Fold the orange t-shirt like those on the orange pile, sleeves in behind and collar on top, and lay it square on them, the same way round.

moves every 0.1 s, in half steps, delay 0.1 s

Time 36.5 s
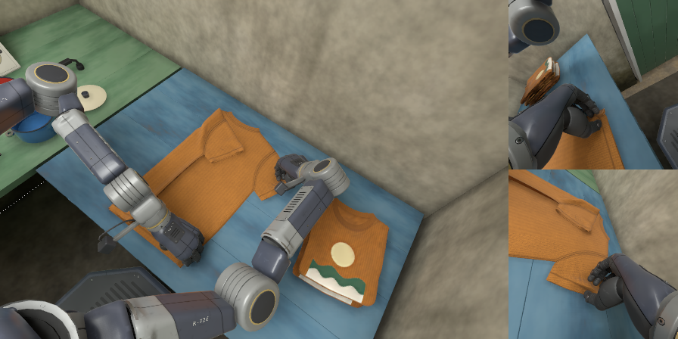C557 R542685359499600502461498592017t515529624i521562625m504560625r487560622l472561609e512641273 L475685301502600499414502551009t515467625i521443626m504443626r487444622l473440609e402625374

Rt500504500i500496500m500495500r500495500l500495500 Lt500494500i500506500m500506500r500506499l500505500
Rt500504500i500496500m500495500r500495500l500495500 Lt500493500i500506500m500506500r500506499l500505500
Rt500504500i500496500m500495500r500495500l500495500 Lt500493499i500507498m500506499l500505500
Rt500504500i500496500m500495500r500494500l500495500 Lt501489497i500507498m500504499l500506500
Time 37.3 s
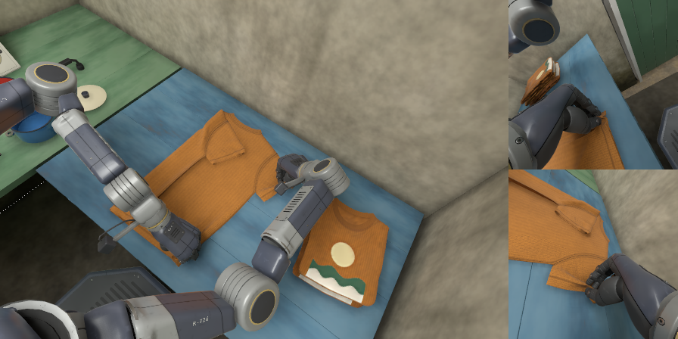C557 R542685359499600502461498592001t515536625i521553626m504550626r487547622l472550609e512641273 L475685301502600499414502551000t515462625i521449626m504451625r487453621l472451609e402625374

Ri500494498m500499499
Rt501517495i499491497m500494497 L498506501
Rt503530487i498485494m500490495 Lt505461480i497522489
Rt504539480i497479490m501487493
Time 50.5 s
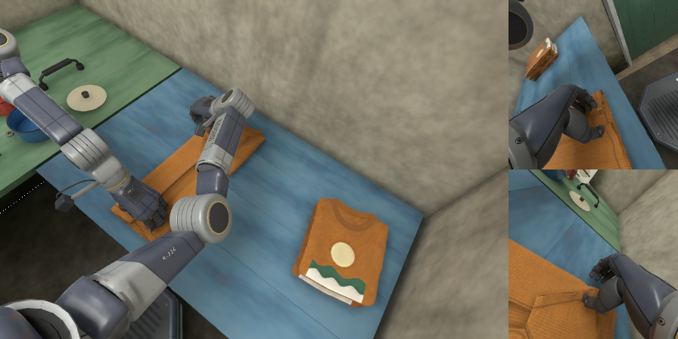C557 R479679403499599514425490566038t515520624i521573625m504574625r487574622l472576609e489633305 L447681323491599505413490548039t515480625i521426625m504426625r488426622l472424609e373613385

R483502511 L477502513
R485500509 L479502512
R486500508 L480502513
R488502507 L484502512
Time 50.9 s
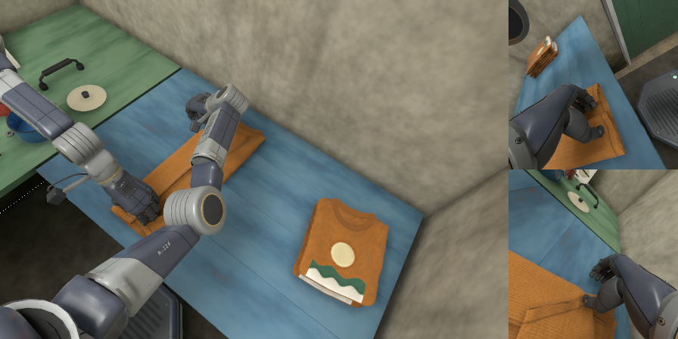C557 R476679405499599514425490566038t515520624i521573625m504574625r487574622l472576609e486631308 L443681327491599505413490548039t515480625i521426625m504426625r488426622l472424609e366612385

R491500505 L488500507
R496500501 L492500503
L497502500
hold
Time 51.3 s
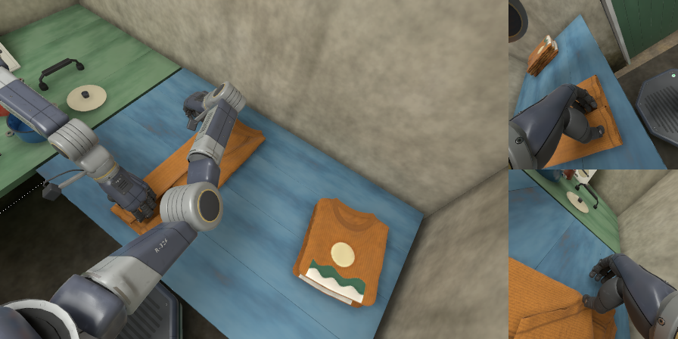C557 R475679407499599514425490566038t515520624i521573625m504574625r487574622l472576609e485630309 L440681328491599505413490548039t515480625i521426625m504426625r488426622l472424609e362611385

hold
R499500498
R499492498e503486500 L499492498e503486500
R499474498e504470499 L499474498e503470500
R500458497e503460500 L500460497e501458502
R500450497e502456499 L500452497e500454500
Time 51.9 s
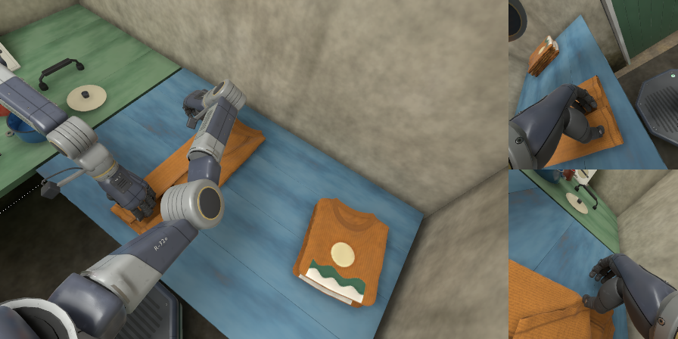C557 R475676407499599514425490566038t515520624i521573625m504574625r487574622l472576609e485627309 L440678329491599505413490548039t515480625i521426625m504426625r488426622l472424609e362608385

R500452497e502456499 L499452498e500454500
R499458498e500458500 L500458500e500458500
R499472498e496462501 L500472500e502466499
R499488498e496476501 Le502482499
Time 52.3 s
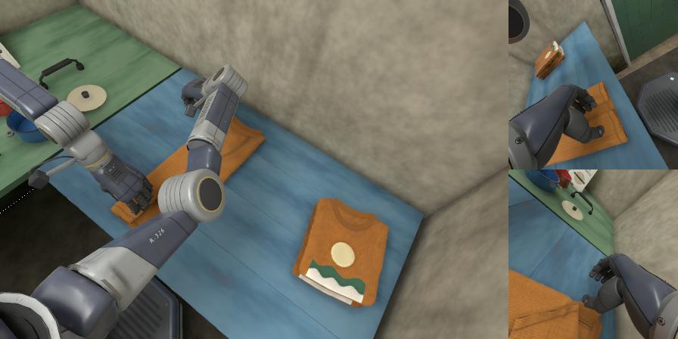C557 R475666407499599514425490566038t515520624i521573625m504574625r487574622l472576609e486618309 L440668329491599505413490548039t515480625i521426625m504426625r488426622l472424609e362598385

L499500498
hold
hold
hold
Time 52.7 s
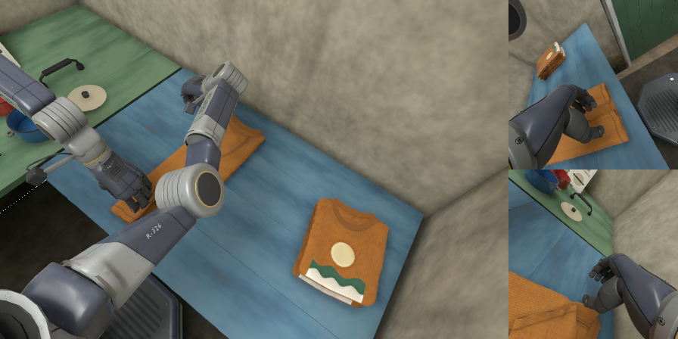C557 R475664407499599514425490566038t515520624i521573625m504574625r487574622l472576609e485615309 L440666329491599505413490548039t515480625i521426625m504426625r488426622l472424609e362596385

hold
hold
L500500503 B498499500
L499500506 B497498500
L499502506 B496497500
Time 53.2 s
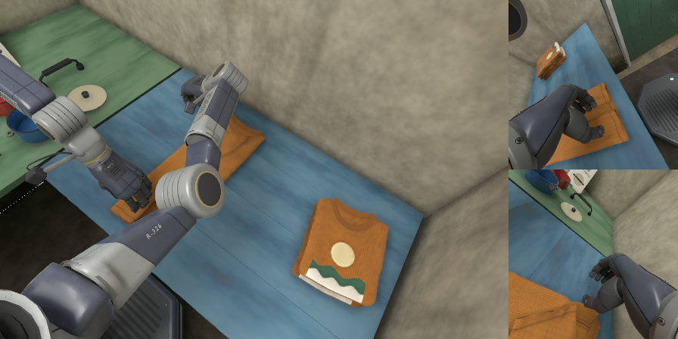C557 R474664406499599514425490566038t515520624i521573625m504574625r487574622l472576609e485615309 L440666329491599505413490548039t515480625i521426625m504426625r488426622l472424609e362596384

L499502508 B496496500
L500502513 B495495500
L499500516 B494495500
R500500497 L499500518 B492494500
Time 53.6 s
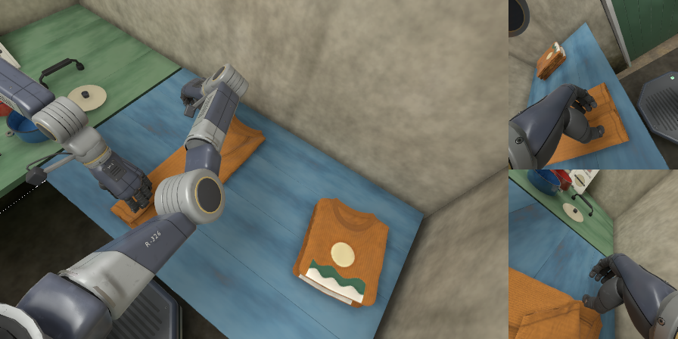C557 R475664404499599514425490566038t515520624i521573625m504574625r487574622l472576609e485615307 L440666329491599505413490548039t515480625i521426625m504426625r488426622l472424609e360595382

L498500520 B491493500
L499502521 B491493500
L499502521 B491492500
L500502526 B490491500
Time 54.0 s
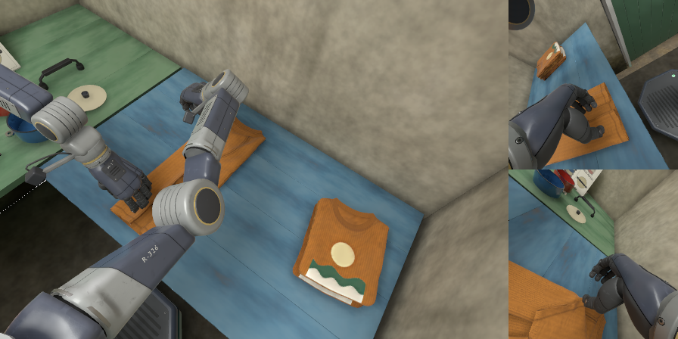C557 R475664399499599514425490566038t515520624i521573625m504574625r487574622l472576609e485615302 L440666329491599505413490548039t515480625i521426625m504426625r488426622l472424609e357595377

L498500527 B489491500
L498500527 B488491500
L498502530 B488491500
L499502528 B488490500
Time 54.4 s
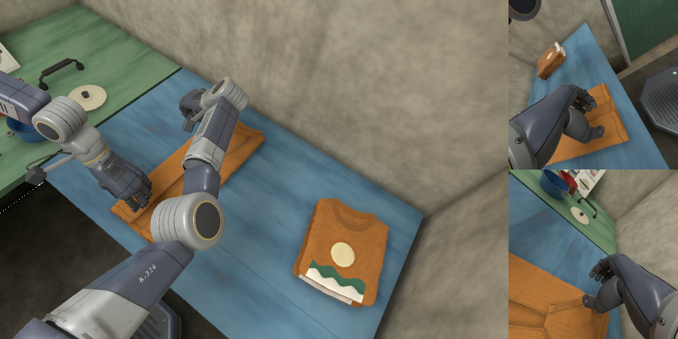C557 R475664392499599514425490566038t515520624i521573625m504574625r487574622l472576609e486615296 L440666329491599505413490548039t515480625i521426625m504426625r488426622l472424609e354594370

L499502528e489494499 B488490500
L498502530 B487489500
L497500532 B487489500
L498500530 B487489500
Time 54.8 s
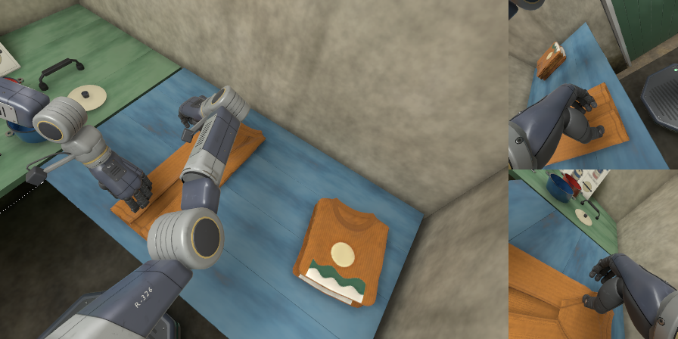C557 R475664385499599514425490566038t515520624i521573625m504574625r487574622l472576609e486614289 L440666329491599505413490548039t515480625i521426625m504426625r488426622l472424609e352594362

L499502531 B487490500
L497502532 B487490500
L498500530 B488490500
L499500528 B488490500
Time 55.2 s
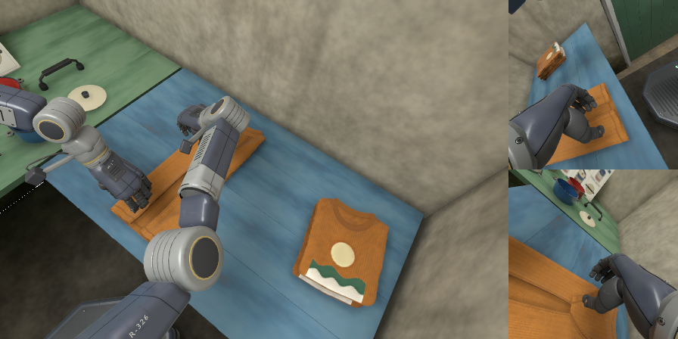C557 R476664378499599514425490566038t515520624i521573625m504574625r487574622l472576609e486614281 L440666329491599505413490548039t515480625i521426625m504426625r488426622l472424609e349595354

L499502528 B488490500
L498502527 B489491500
L498502527 B489491500
L498502524e500498500 B490492500
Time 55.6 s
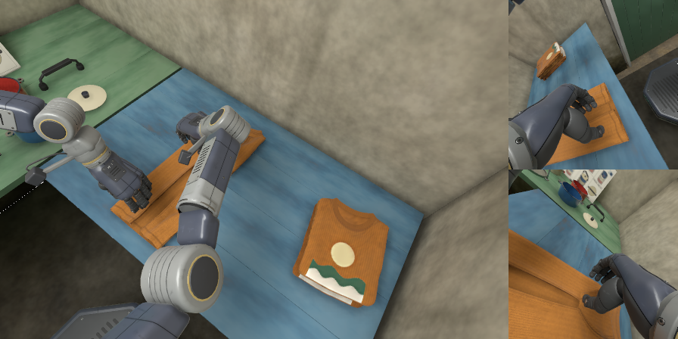C557 R476664371499599514425490566038t515520624i521573625m504574625r487574622l472576609e486614275 L440666329491599505413490548039t515480625i521426625m504426625r488426622l472424609e348597347

L499500521 B490492500
L499500521 B491493500
L499502518 B492493500
L498502517 B493494500
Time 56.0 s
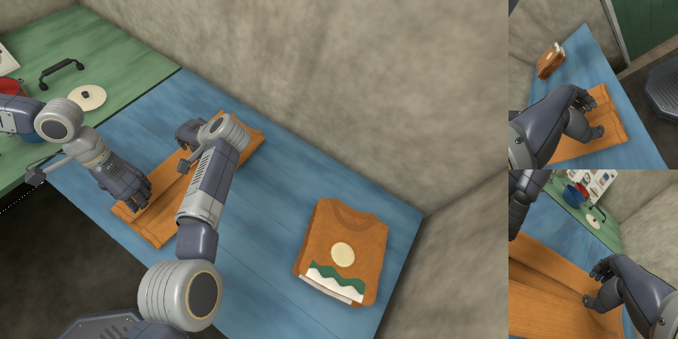C557 R476664366499599514425490566038t515520624i521573625m504574625r487574622l472576609e486614269 L440666328491599505413490548039t515480625i521426625m504426625r488426622l472424609e348597341

L499502516 B494495500
L500500513 B495496500
L499500508 B496497500
L499502506 B496497500
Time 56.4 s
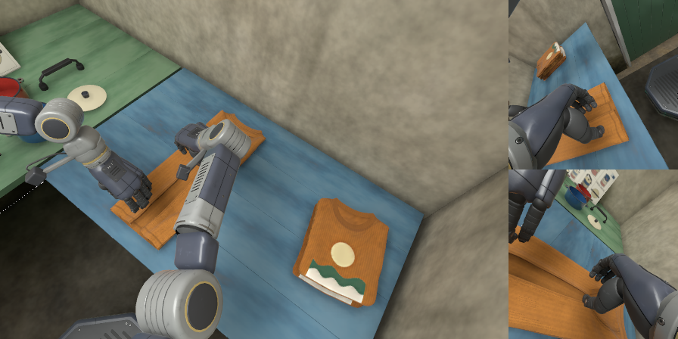C557 R476664363499599514425490566038t515520624i521573625m504574625r487574622l472576609e487614265 L440666329491599505413490548039t515480625i521426625m504426625r488426622l472424609e348598338

L498502504
L498500501 B499499500
hold
hold
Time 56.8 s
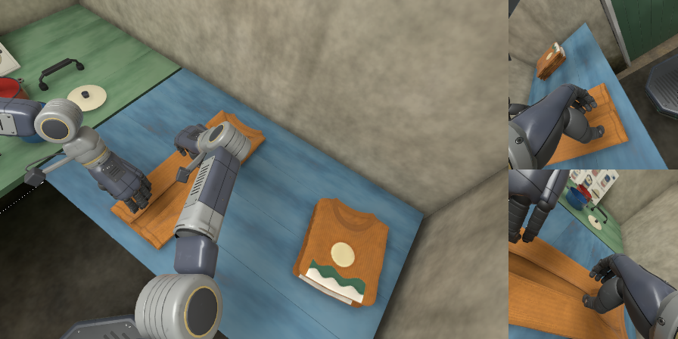C557 R476664361499599514425490566038t515520624i521573625m504574625r487574622l472576609e487614264 L440666328491599505413490548039t515480625i521426625m504426625r488426622l472424609e348598336

hold
hold
R500500487498504501500t500502500i500499500m500499500r500498500l500498500 L497502500500496500500t500498499r500502500l500502500
R500498477497510500500t501510498i500495499m500497499 L496502501499490498500t500492499i500503500m500501500
R499500470496514501500t500504500i500498500m500499500 L493502501498488497500t500498500i500502500m500502500
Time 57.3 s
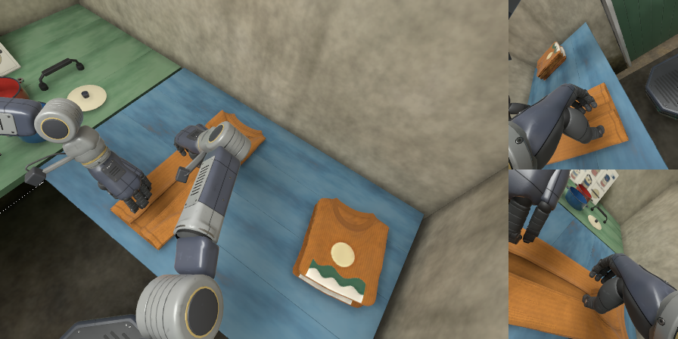C557 R476664361499599514426490566038t515521624i521573625m504573625r487574622l472576609e488615263 L440666329491599505412490547038t515480625i521426625m504426625r488426622l472424609e348598336

R497498467495514504500t501513498i500493499m500496499 L493500501498486497500t500493499i500503500
R497498464494516502500t499496501i500501500m500500501 L491502502499484498500t500502500i500501500
R497498464494516502500i500502501 L492504503499484498500t500502500
R498500461494518502500 L492504503498484497500i500499500
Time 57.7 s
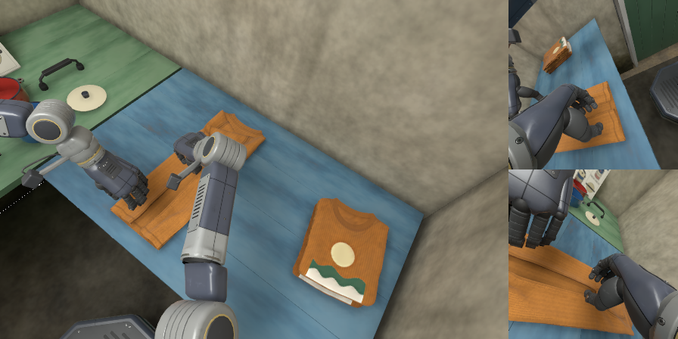C557 R476663354499599510434492575024t516530623i521568624m504570625r487572622l472574609e494623255 L438666329492600502408492538030t515474624i521429625m504428625r488428621l472426609e344598335

R497500460494520502500 L491504502498482497500
R492500458494520502500 L490506503498480497500e482492494
R492500458492520503500 L491506502496480498500e485496494
R492500458492522503500 L491506502496480498500e481500492
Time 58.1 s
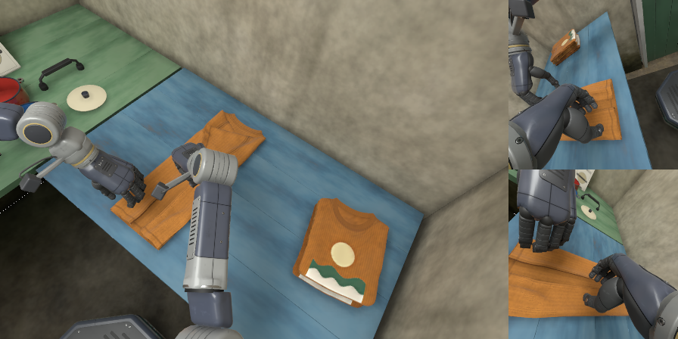C557 R475663345499600506446494584034t515523624i521572626m504571626r487572622l472574609e498630247 L437667330495600499403495525034t515477624i521428625m504428625r488428621l472426609e340598333

R491500459491522502500 L491508502498478497500e484498492
R487502460492522503500 L493508501498478497500
R484502459494522502500 L493508501498478497500
R484504459497524502500e502520470 L494508502498478497500
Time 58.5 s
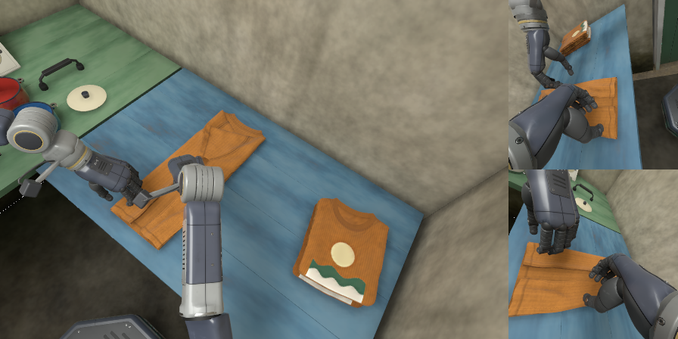C557 R473663336497600501461498592034t515523624i521572626m504571626r487572622l472574609e499635240 L435669331497600496400497509034t515477624i521428625m504428625r488428621l472426609e336598331

R484506459498524504500 L494508499496478495500
R485508461498524504500 L496508498498478497500
R483510462500522503500 L496508498498478497500
R482512464501522502500 L496510498499480498500
